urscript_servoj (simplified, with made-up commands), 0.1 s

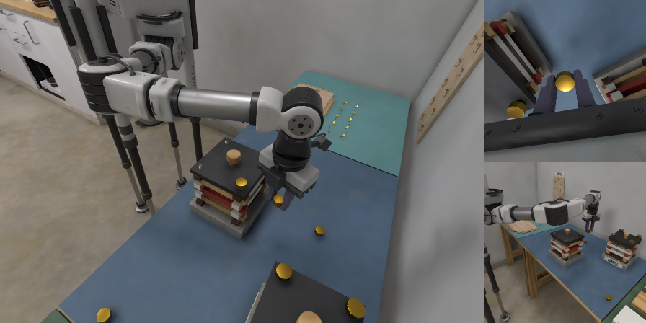R joints 49 98 -87 86 -82 93 -56, 809 -51 189, 1 1 -100, 100 6 1, 27. Torso joints 651. Base. Camera 985 -347 613, -52 51 -69, 66 75 6
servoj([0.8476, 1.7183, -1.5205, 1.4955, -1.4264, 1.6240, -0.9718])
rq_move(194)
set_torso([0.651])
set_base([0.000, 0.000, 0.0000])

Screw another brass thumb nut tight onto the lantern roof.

servoj([0.8787, 1.7510, -1.4652, 1.6056, -1.3868, 1.6689, -1.1614])
rq_move(212)
